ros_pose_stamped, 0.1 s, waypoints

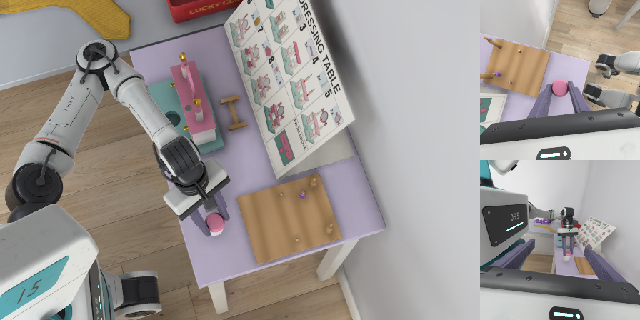R 308 -92 1054, -4 99 -17, 100 4 -1, 128. L 374 182 855, 17 -29 -94, -85 -52 1, 42. Base. Camera 379 -181 2350, 5 31 -95, 99 -16 0
right_pose: {position: {x: 0.3084, y: -0.0918, z: 1.0544}, orientation: {x: -0.531, y: -0.548, z: -0.446, w: 0.467}}
right_gripper: {position: 0.1280}
left_pose: {position: {x: 0.3742, y: 0.1822, z: 0.8551}, orientation: {x: 0.861, y: -0.480, z: 0.148, w: 0.087}}
left_gripper: {position: 0.0420}
base: {forward: 0.0000, left: 0.0000, turn_left: 0.000}

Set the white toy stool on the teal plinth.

right_pose: {position: {x: 0.3083, y: -0.0917, z: 1.0544}, orientation: {x: -0.531, y: -0.548, z: -0.446, w: 0.467}}
left_pose: {position: {x: 0.3239, y: 0.2464, z: 0.8810}, orientation: {x: 0.919, y: -0.389, z: 0.061, w: 0.030}}
left_gripper: {position: 0.0320}
base: {forward: 0.0004, left: 0.0000, turn_left: 0.000}
